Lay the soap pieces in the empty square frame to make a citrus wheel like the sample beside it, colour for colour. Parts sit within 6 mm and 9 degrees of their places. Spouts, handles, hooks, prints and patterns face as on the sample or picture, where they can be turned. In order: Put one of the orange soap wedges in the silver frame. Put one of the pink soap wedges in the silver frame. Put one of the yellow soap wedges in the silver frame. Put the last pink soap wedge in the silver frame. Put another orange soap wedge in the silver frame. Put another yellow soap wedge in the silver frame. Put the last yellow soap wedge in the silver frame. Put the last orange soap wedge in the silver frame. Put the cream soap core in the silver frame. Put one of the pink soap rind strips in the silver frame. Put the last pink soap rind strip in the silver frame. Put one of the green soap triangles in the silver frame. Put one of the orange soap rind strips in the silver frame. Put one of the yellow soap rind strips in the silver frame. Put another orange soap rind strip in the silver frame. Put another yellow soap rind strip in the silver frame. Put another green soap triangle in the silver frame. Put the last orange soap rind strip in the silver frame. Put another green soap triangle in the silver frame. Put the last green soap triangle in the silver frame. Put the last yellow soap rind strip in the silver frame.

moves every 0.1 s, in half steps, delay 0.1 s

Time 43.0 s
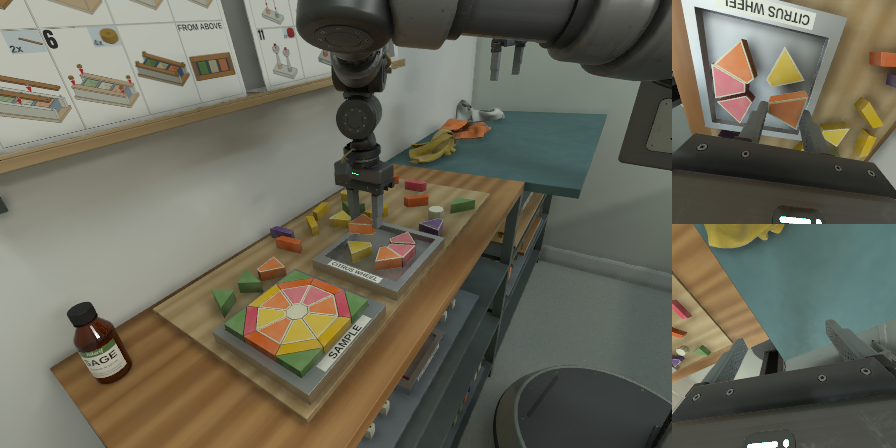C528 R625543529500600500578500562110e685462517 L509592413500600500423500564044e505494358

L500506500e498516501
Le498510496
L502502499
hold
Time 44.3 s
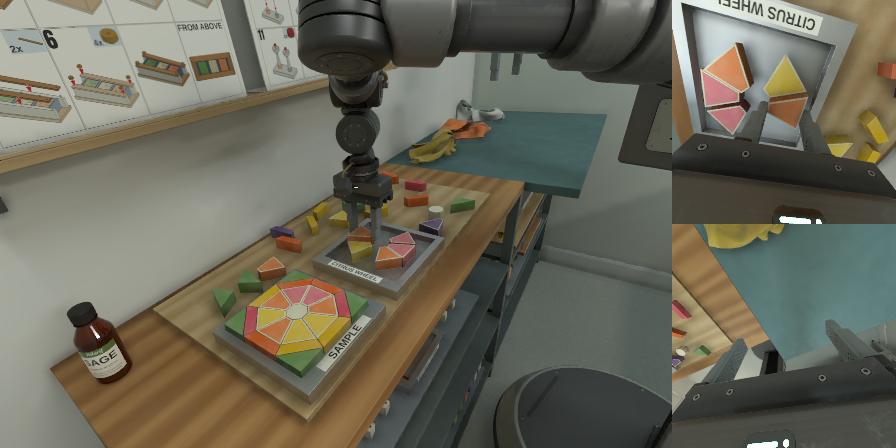C528 R625543530500600500578500562110e685462517 L509598412500600499422500563044e505500359

L502512499
L500506500
hold
hold
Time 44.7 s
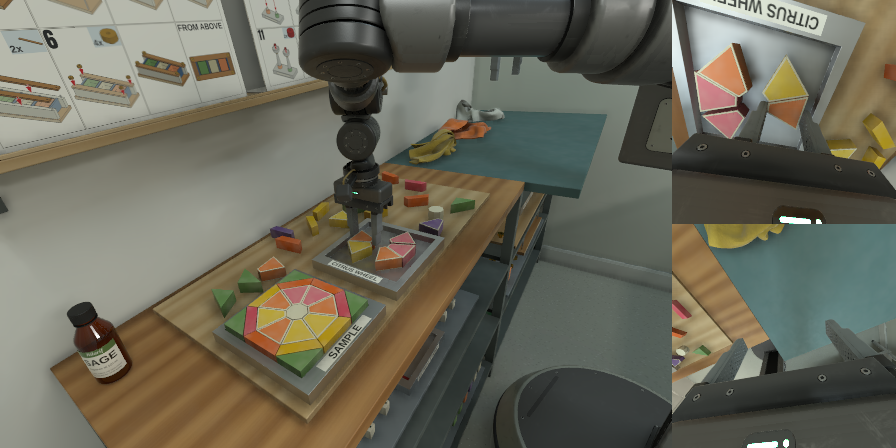C528 R625543529500600500578500562110e685462517 L509600412500600499422500563045e504502359

L500500500500500500510
L500500500500500500504
hold
hold
L500490500
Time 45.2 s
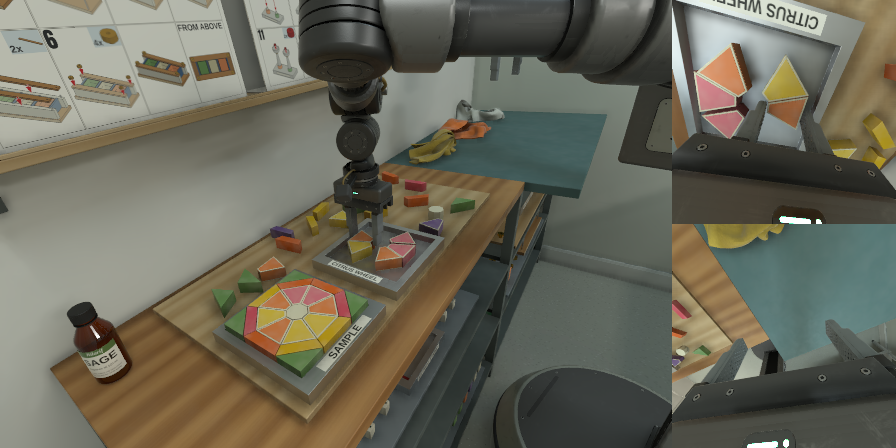C528 R625543529500600500578500562110e685462517 L509600412500600499422500563048e504502359

L500472500
L496462513496500502500
L489466535492502506500
L479476563486506512504
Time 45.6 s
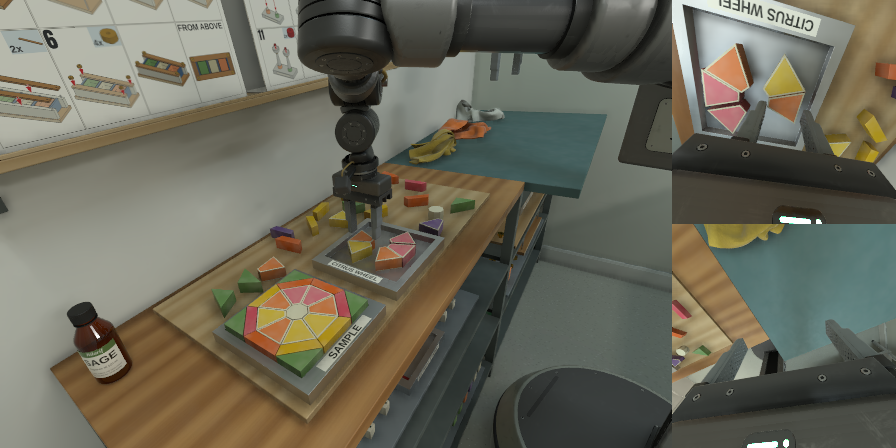C528 R625543529500600500578500562110e685462517 L508596412500600499422501563049e505499359

L470488585481508516500
L467500594481508519500e536490643
L468506591482508518500
L472508573485506515500
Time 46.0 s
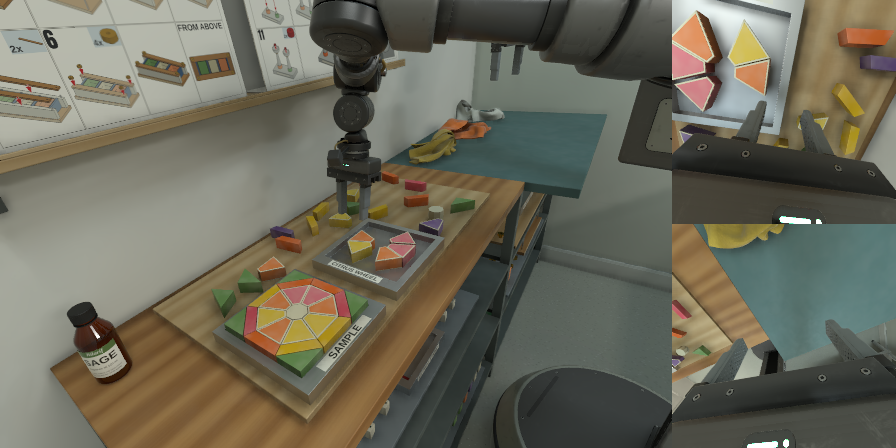C528 R625543530500600500578500562110e685462517 L502593428489599487425500566049e509496384

L479510551489504513500
L488510529493502508500
L495508512497502504500
hold
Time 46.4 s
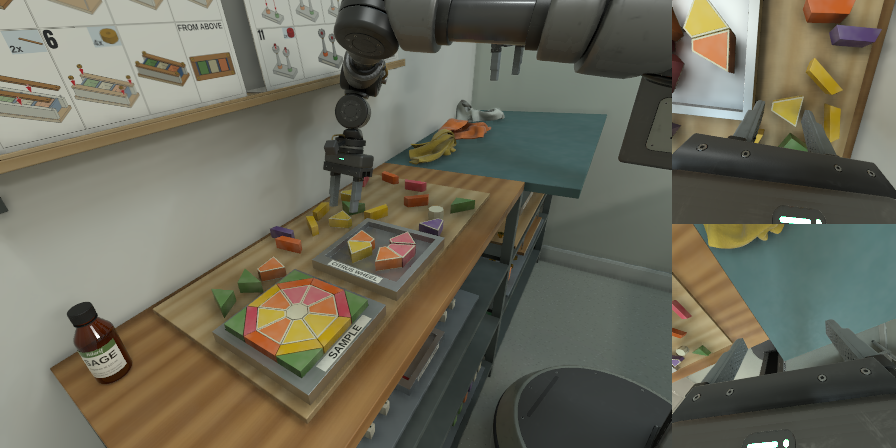C528 R625543530500600500578500562110e685462517 L498595440480596479427500569053e517498403

L499502498
hold
hold
hold
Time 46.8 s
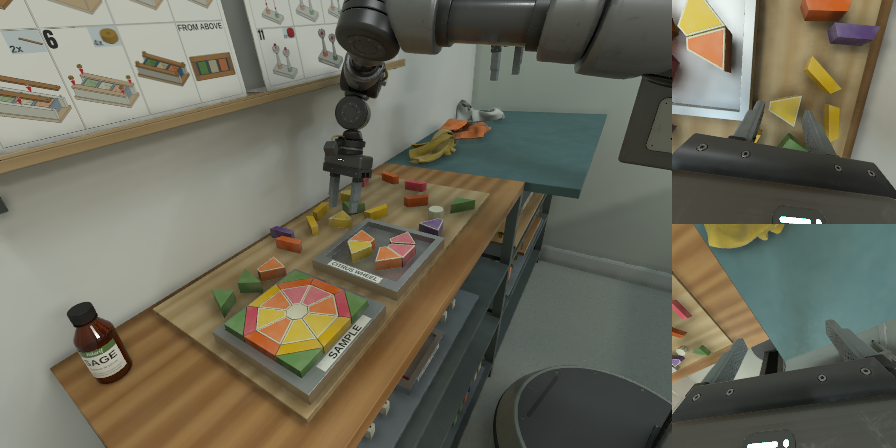C528 R625543529500600500578500562110e685462517 L498595440480596479428500569053e517499403

L503516501
L504532503
L504532503
L501518502
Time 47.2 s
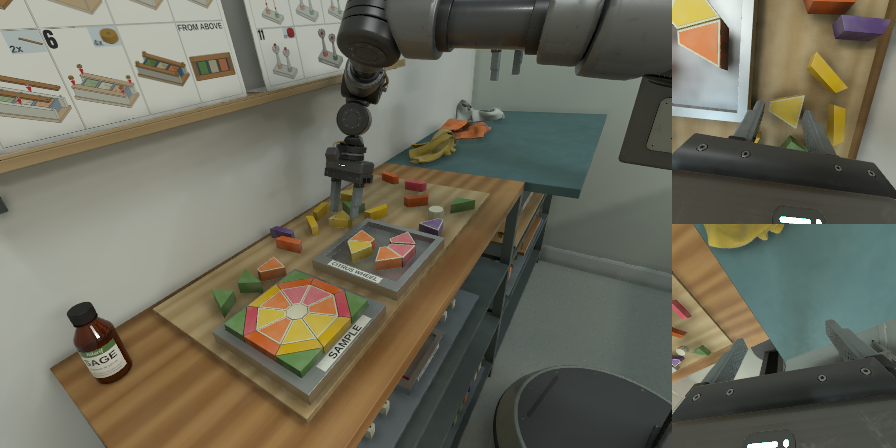C528 R625543529500600500578500562110e685462517 L498599441480596479428500569053e517501404

L500508500
L500502500
hold
L500500500500500500489
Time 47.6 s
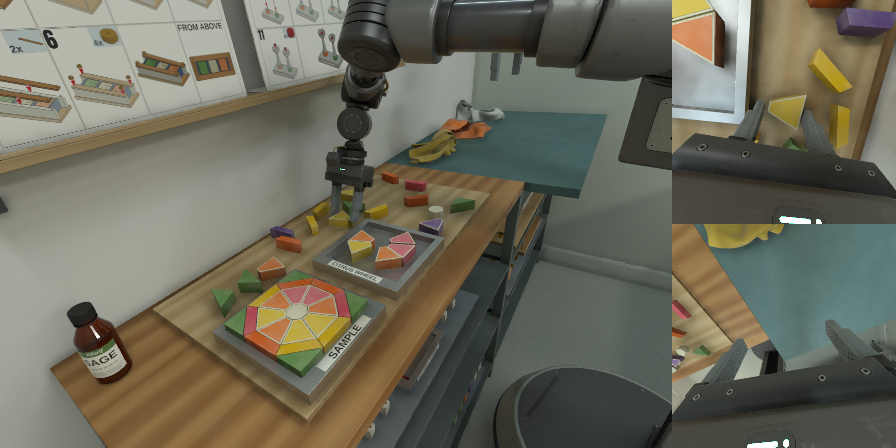C528 R625543529500600500578500562110e685462517 L498601441480596479428500569053e517503405

hold
hold
hold
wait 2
L500488500
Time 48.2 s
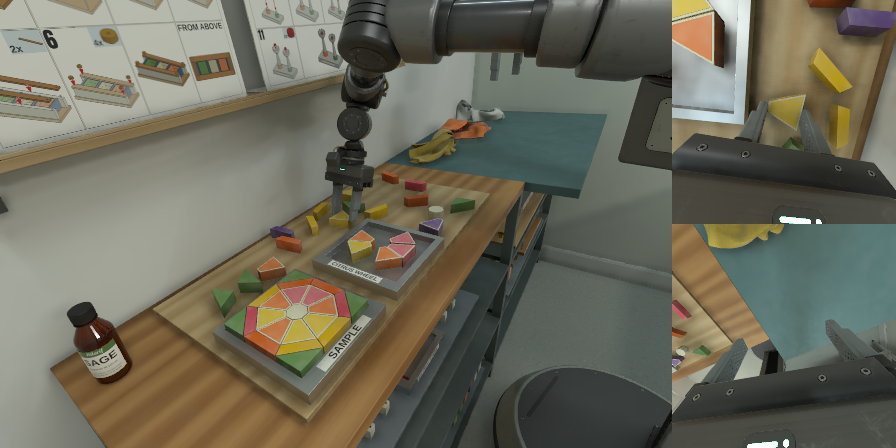C528 R625543529500600500578500562110e685462517 L498601441480596479428500569045e517503405

L500476500
L500460500
L503452496500502500500
L509456486500510500500
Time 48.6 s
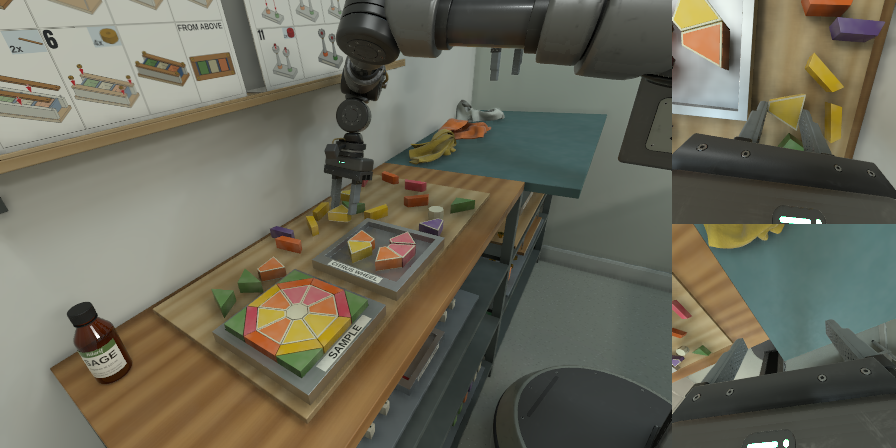C528 R625543530500600500578500562110e685462517 L498597441480596479428500569045e517500404

L518468475500520500500e490462467
L526482459500530500500
L532492452500536500500
L533498447499538498500
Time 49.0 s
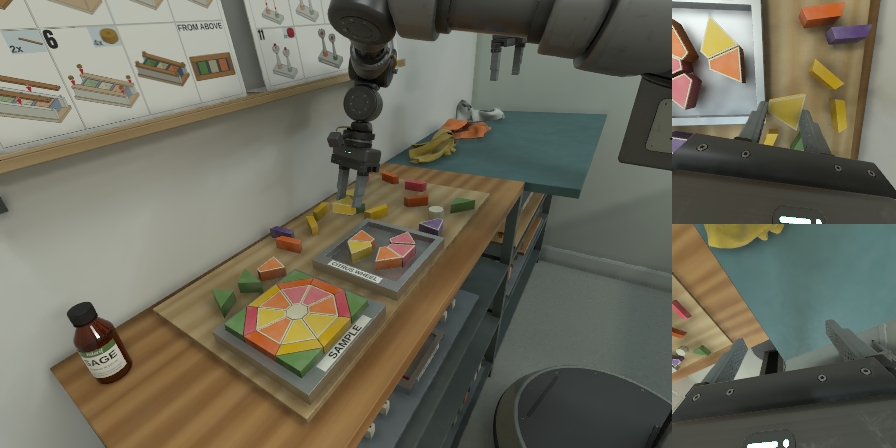C528 R625543530500600500578500562110e685462517 L502590435476596483440500580045e515493397

L535500446499538498500
L533500447500538500500
L535500446500540500500
L533500451500536500500
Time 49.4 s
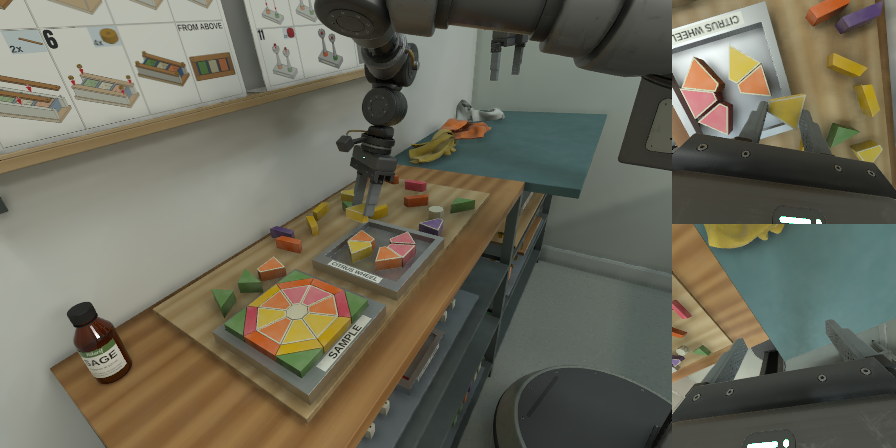C528 R625543529500600500578500562110e685462517 L509590425473596489462500592045e511491385

L529500456500532500500e492492463
L523504466497526499500
L516508478497516499500
L506510490500508500500
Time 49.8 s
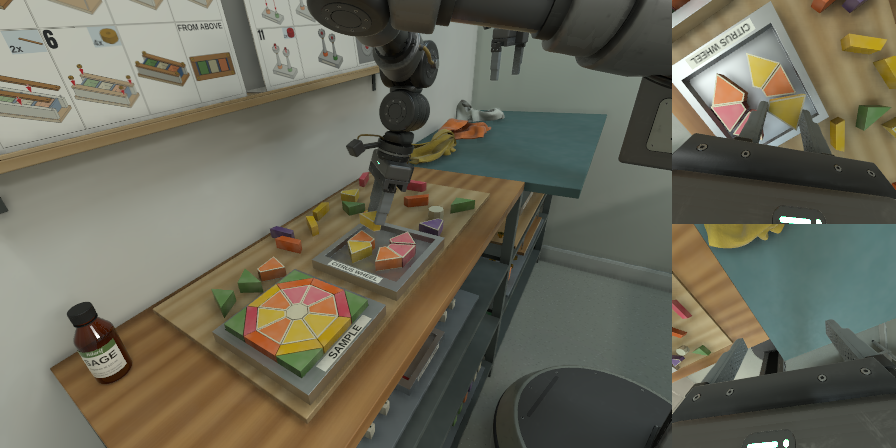C528 R625543529500600500578500562110e685462517 L515590416471596496485500599045e509490377

L501510497
L500508500
hold
hold
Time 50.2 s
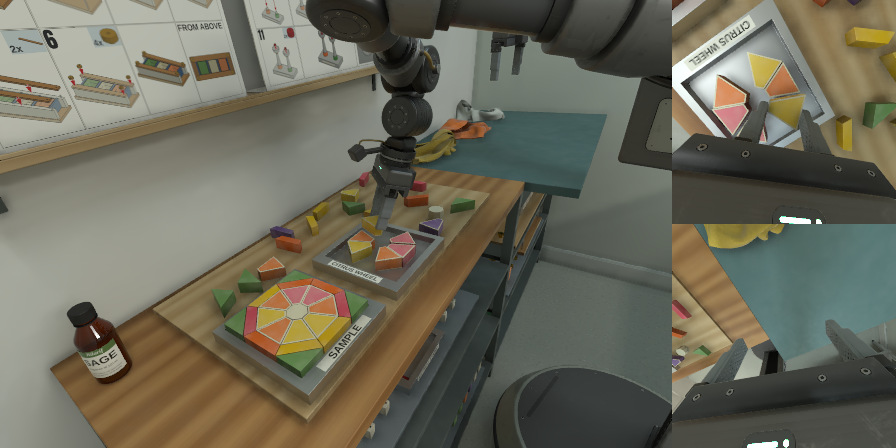C528 R625543529500600500578500562110e685462517 L516592414471596497489500599045e508491376

hold
L500508500
L502516499
L502520499
L500520500
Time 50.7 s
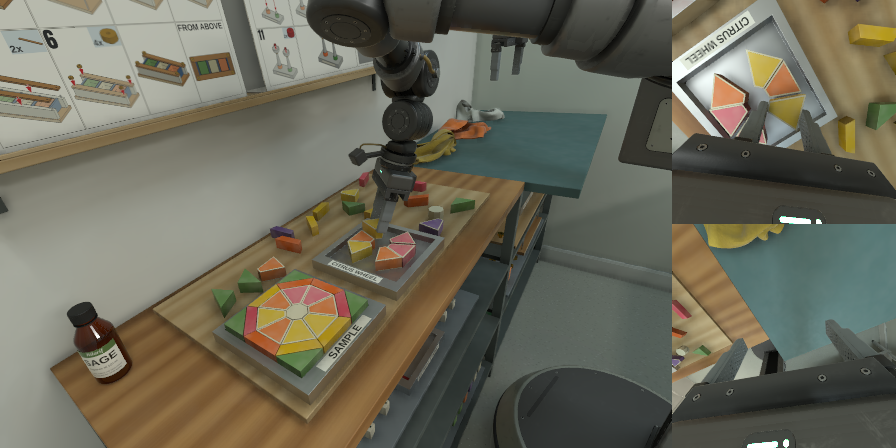C528 R625543529500600500578500562110e685462517 L516595414471596497489500599045e508493377

L498518501
L497516499
L499514498
L501512497
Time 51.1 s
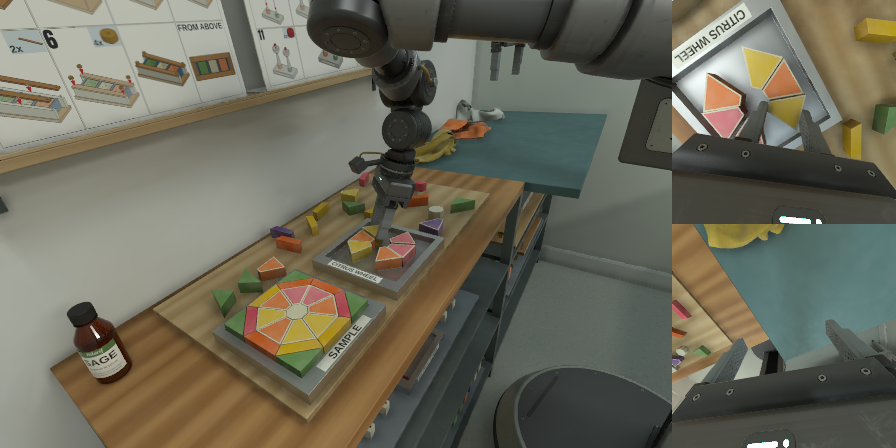C528 R625543529500600500578500562110e685462517 L515598415471596497489500599045e508496377

L500506500
hold
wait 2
L500502500499500498510
L500502500500500500504
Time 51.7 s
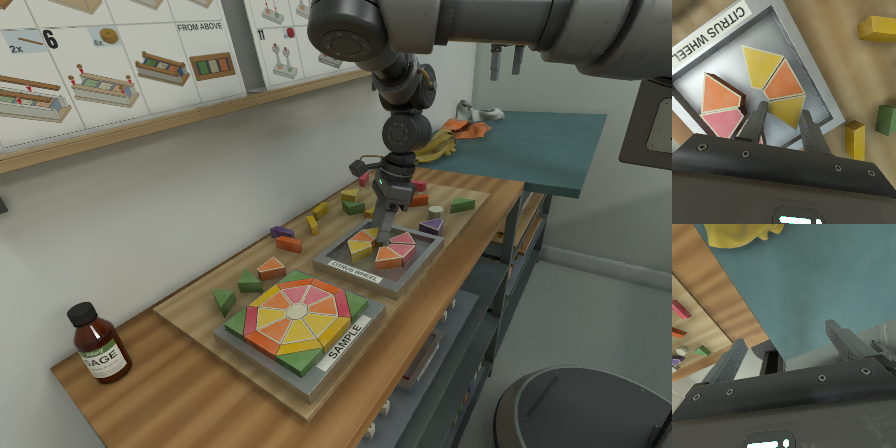C528 R625543529500600500578500562110e685462517 L515600414471596497489500599045e507497378

hold
hold
L500490500
L500472500
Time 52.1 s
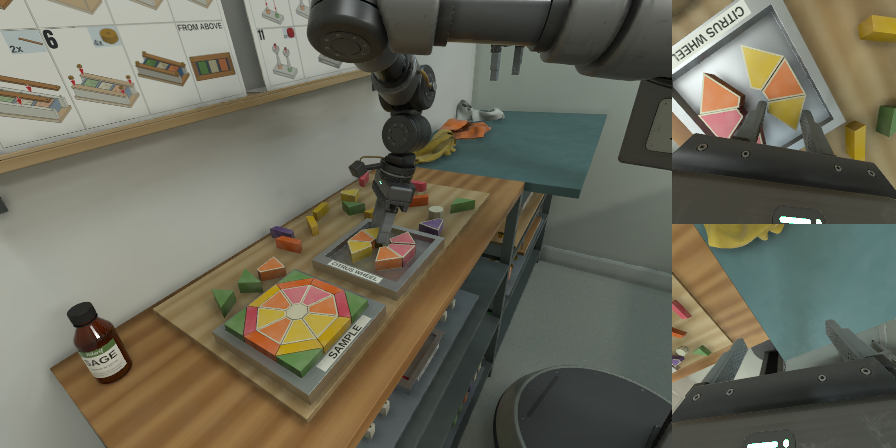C528 R625543529500600500578500562110e685462517 L515600414471596497489500599049e507497378

L498462514500504500500
L495466539499514503500
L490480564500524504506
L487490588502530504500e516490548
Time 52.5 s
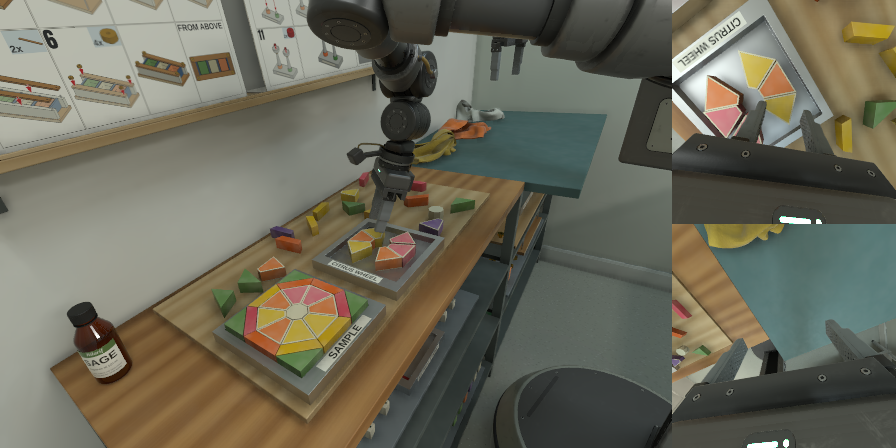C528 R625543529500600500578500562110e685462517 L515594418470595498493500600049e508493378

L486498599502534504500
L485500602501538506500
L484500603504538507500e515516546
L483498601504538507500e510526537
